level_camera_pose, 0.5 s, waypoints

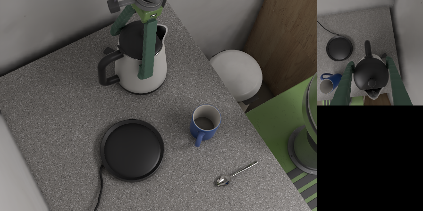R -29 1139 604, -18 98 -10, -51 0 86, 131. Camera 1299, 4 93 37, 100 -4 0
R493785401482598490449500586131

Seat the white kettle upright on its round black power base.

R493773401482598489449500586114
